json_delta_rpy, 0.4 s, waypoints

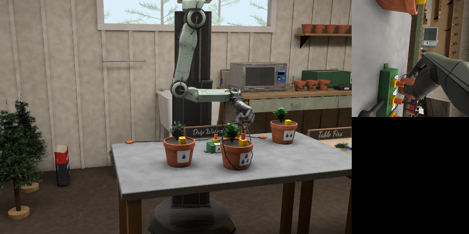R 273 248 116, 66 -46 -60, 62 78 8, 14, tips 19 33 149, 20 79 150, 8 52 90, -13 49 80. Base. Camera 1983 -128 543, -98 1 -21, 1 100 0

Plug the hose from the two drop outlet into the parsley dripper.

{"arm": {"position": {"x": -17.8, "y": 21.3, "z": 21.0}, "rotation": {"roll": 0.6, "pitch": 4.7, "yaw": 4.4}, "thumb": {"thumb_x": 0.1, "thumb_y": -0.3, "thumb_z": 0.0}, "index": {"index_x": 0.0, "index_y": 0.9, "index_z": 0.0}, "middle": {"middle_x": 0.0, "middle_y": -0.1, "middle_z": 0.0}, "ring": {"ring_x": 0.0, "ring_y": -0.4, "ring_z": -0.4}}, "base": {"forward": -0.1, "left": 0.0, "turn_left": 0.0}}
